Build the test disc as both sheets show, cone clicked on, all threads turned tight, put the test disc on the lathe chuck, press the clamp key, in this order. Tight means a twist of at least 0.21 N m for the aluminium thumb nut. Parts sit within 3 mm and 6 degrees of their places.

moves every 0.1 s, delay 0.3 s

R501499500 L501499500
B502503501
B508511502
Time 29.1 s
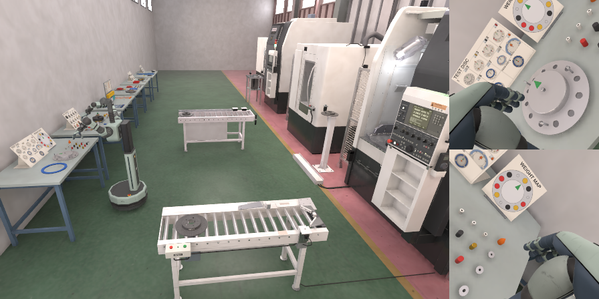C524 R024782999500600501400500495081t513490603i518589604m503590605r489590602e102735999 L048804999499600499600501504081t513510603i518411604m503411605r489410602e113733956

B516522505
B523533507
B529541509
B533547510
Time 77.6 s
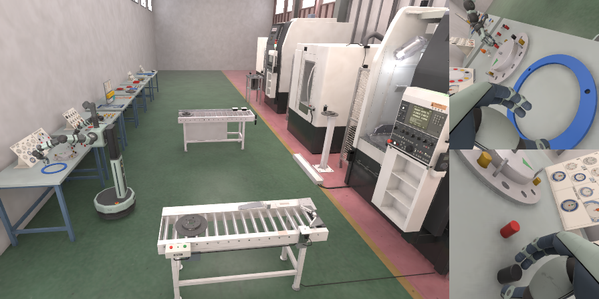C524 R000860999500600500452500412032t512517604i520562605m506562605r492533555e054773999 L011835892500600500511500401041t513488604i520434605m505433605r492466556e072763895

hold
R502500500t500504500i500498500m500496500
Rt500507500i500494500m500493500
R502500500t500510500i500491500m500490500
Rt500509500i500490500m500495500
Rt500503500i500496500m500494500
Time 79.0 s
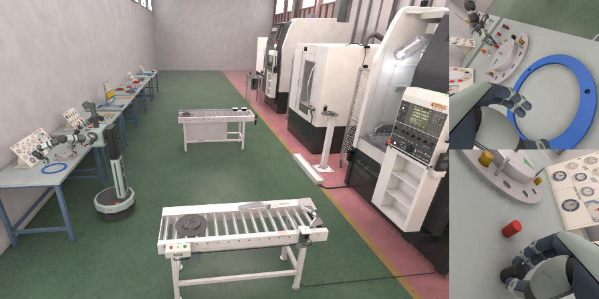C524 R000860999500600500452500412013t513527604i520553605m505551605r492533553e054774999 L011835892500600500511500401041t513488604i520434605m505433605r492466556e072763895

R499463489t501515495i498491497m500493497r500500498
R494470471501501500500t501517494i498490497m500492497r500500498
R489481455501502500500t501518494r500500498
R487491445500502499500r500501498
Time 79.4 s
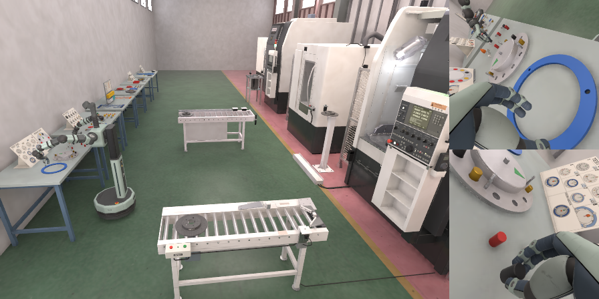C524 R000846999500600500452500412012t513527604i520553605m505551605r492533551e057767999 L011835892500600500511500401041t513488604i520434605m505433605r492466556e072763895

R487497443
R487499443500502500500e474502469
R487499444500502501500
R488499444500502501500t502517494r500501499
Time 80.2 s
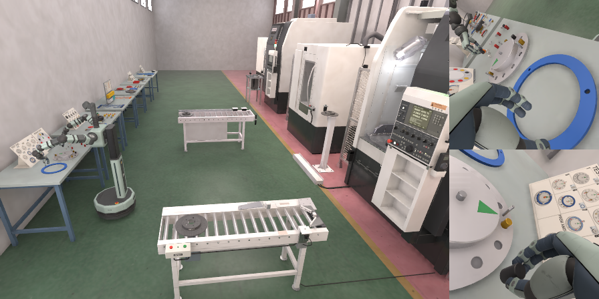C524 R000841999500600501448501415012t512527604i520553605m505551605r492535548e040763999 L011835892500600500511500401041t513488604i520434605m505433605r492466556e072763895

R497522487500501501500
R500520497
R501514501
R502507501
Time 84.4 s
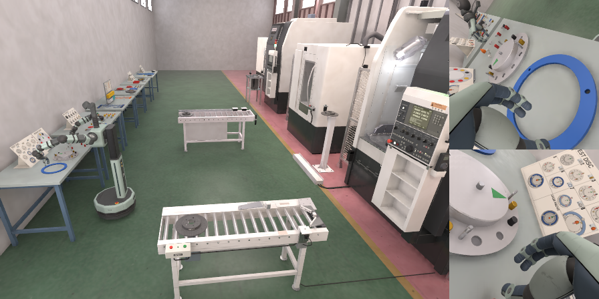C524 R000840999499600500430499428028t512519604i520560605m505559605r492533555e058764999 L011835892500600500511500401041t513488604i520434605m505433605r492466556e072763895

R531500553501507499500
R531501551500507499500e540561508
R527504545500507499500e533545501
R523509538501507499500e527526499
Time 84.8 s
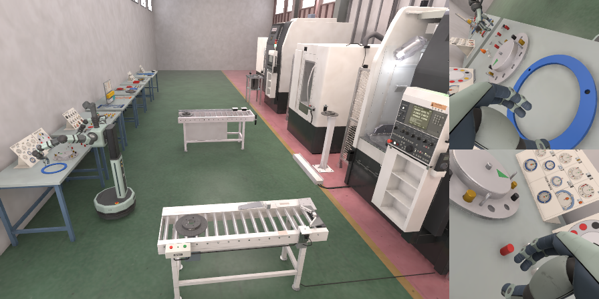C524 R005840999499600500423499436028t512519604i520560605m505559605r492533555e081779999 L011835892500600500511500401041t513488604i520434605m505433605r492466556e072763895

R514512523501506499500e517512499
R506513510501505500500e510502500
R502508504501503500500e504500500
hold
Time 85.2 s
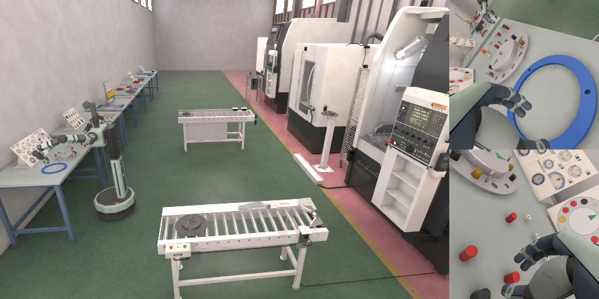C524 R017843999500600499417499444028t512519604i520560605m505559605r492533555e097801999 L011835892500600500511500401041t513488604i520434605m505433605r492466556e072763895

hold
R501500500
R501501500t500499500i500501500m500502500
R501507499t500498500i500502500
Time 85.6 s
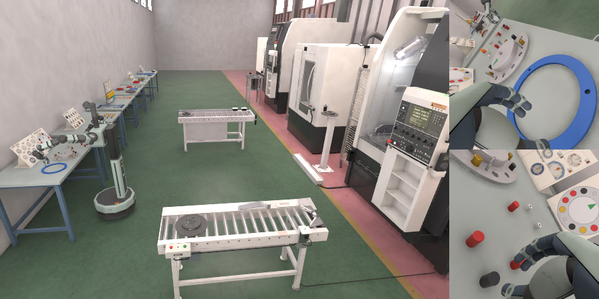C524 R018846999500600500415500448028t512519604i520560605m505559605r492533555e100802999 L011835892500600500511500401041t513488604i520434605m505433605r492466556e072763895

R501514499
R500519499
R500521499
R501519499
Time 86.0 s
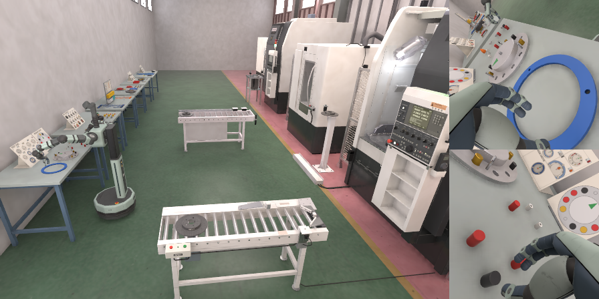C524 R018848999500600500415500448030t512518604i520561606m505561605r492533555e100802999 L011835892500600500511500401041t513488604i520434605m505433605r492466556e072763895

R501515500
R501510500
R501507500
hold
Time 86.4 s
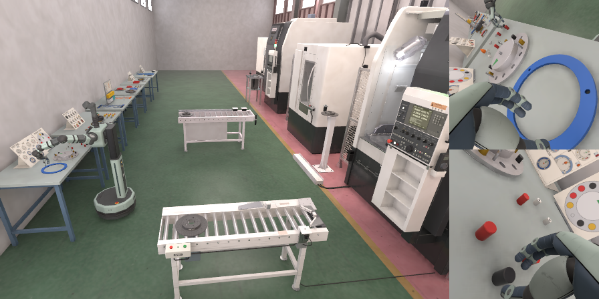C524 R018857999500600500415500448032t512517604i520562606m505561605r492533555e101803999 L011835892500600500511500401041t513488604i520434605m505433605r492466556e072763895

hold
hold
R501500499t500504500i500496500m500496500
Rt500508500i500492500m500493500
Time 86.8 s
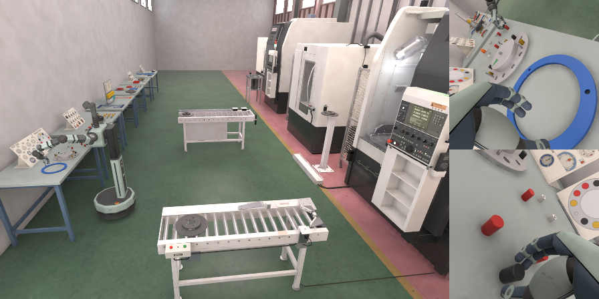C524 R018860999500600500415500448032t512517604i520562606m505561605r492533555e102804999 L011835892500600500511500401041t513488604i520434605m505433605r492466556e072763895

Rt500511500i500489500m500490500
Rt500503499i500498499m500498499
Rt501509497i499495498m500495498r500501499
Rt502515495i498493497m500494497r500500498
R501500500t502519494i498491498m499491497r500500497
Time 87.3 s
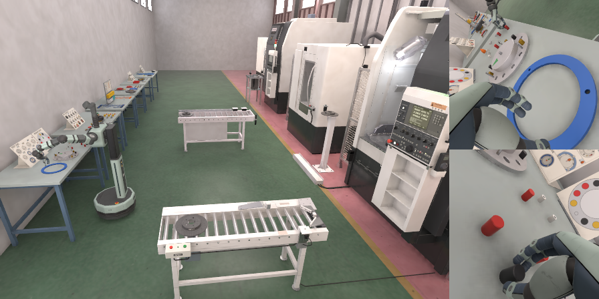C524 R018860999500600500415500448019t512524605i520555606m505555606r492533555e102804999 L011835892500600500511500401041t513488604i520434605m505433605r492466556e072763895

R501499500t502516494i499491497
R501495500t501510497i499494498m500496498r500500498
R501491500i499493498r500500498
R501482500r500500498
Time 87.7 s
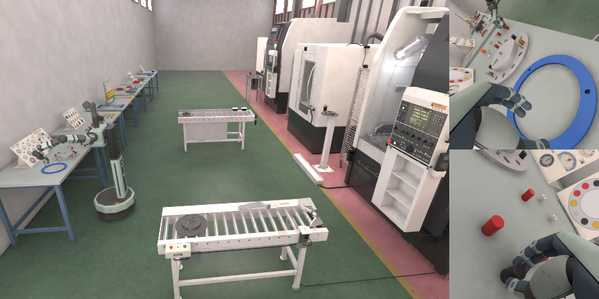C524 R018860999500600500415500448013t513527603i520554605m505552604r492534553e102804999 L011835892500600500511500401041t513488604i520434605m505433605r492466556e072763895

R502474498m500496499r500500498
R500466493500502500500t501512496i499492498m500495498r500500498
R497463486500503500500t501514495i499491497m500494498r500501498
R492471468500505500500t501516494i499490497m500493497
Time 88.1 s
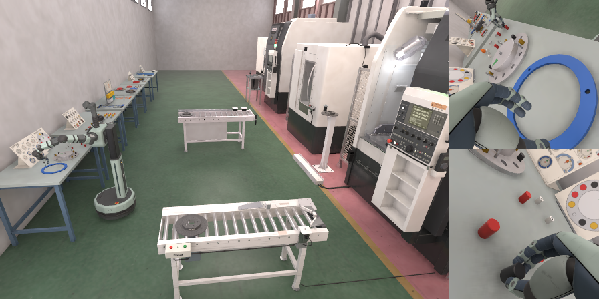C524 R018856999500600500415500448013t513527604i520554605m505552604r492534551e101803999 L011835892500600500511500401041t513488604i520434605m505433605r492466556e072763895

R487483450501506500500
R484492441501507500500r499501499
R483497439500507500500t502515495
R484499439499507500500
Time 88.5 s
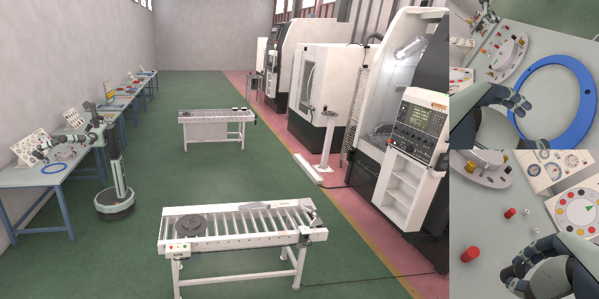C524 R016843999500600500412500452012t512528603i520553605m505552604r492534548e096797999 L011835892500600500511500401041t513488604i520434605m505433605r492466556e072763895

R485500439499507500500
R485500438499506500500
R484500438499506500500
R484499439500507501500e447476435
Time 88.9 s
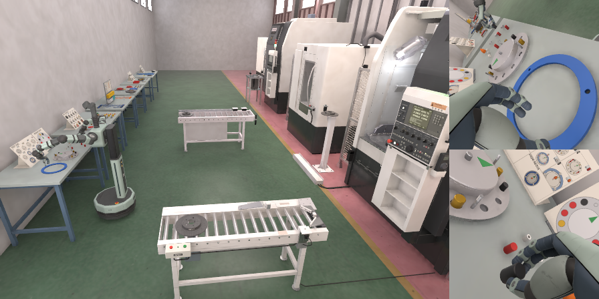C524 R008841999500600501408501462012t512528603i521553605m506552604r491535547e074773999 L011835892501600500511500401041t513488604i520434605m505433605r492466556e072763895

R485499439500507501500
R486499439499507500500
R485499439499507500500
R485499440500507501500
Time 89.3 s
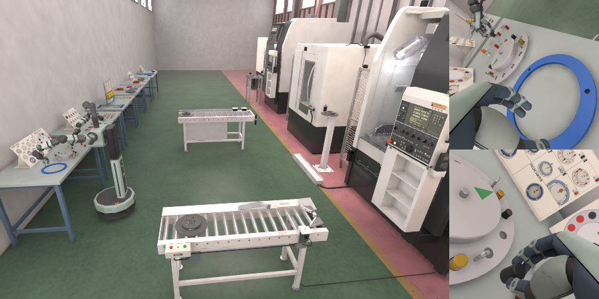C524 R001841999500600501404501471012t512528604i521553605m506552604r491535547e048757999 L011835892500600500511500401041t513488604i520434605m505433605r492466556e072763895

R485499440500507501500e486507433
R485499440499506500500e491513436
R485500442499506500500e497515437
R487502447500507500500e502517439
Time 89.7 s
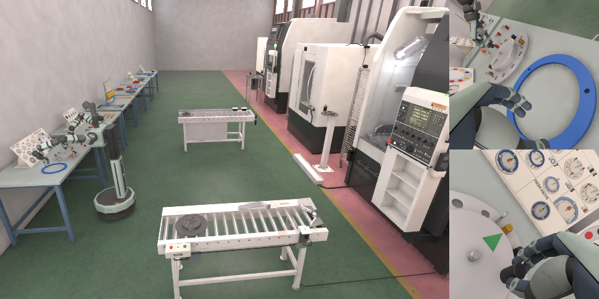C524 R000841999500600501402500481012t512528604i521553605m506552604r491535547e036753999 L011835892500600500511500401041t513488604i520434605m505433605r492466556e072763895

R489506455500507501500t504515495r500501499e505521445
R492514470500506501500
R496522485500504501500
R499521496
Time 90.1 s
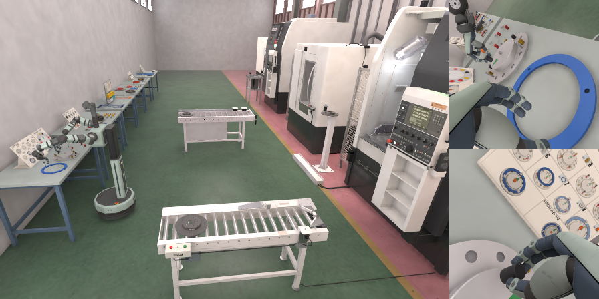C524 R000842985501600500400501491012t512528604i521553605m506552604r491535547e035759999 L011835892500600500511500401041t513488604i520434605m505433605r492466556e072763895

R500516501
R500508502
hold
hold
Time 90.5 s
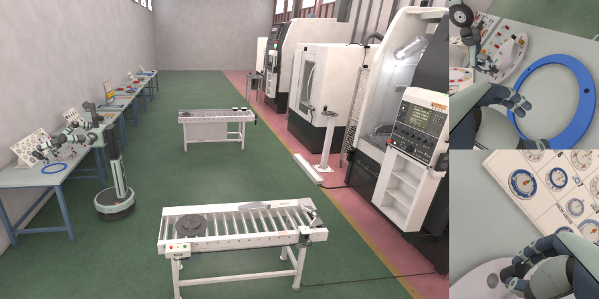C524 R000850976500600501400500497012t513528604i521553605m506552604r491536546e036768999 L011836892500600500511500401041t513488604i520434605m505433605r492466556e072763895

hold
hold
hold
R501498503
